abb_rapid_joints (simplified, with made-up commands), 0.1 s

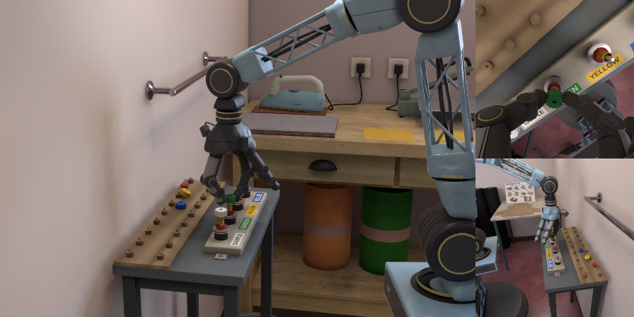R joints 4 5 -17 113 1 62 121, 540 -175 83, 0 0 -100, -79 -61 0, 20, tips 0 -23 175, 30 126 155, 0 20 178, -30 117 164. Torso joints 274. Camera 495 1294 607, 2 -96 -28, -100 -2 0
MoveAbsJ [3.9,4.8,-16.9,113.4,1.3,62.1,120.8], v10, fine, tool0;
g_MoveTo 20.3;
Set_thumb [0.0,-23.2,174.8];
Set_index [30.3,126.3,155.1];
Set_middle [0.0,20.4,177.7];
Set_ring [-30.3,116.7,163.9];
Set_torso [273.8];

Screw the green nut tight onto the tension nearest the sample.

MoveAbsJ [3.7,4.7,-17.0,113.5,1.6,62.2,124.1], v10, fine, tool0;
g_MoveTo 5.3;
Set_thumb [0.0,2.9,162.7];
Set_index [30.3,126.4,155.0];
Set_middle [0.0,-21.0,155.3];
Set_ring [-30.3,119.3,161.4];
